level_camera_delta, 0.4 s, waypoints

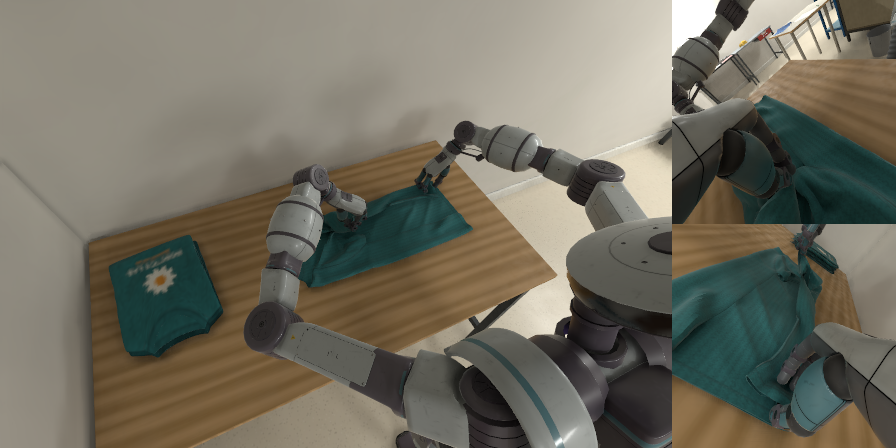R 422 1057 977, 1 100 0, -92 1 -40, 31, tips 21 33 153, 30 85 154, 6 85 154. L 86 967 703, 10 99 1, -99 10 -6, 0, tips 19 -51 153, 30 -59 154, 8 -62 155. Base. Camera 1080, 2 81 59, 100 -3 0

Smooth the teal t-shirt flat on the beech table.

R500502500500500500501t500500500i500501500m500500500 L509535477500502497501t507467485i499521490m499512493 B500500500
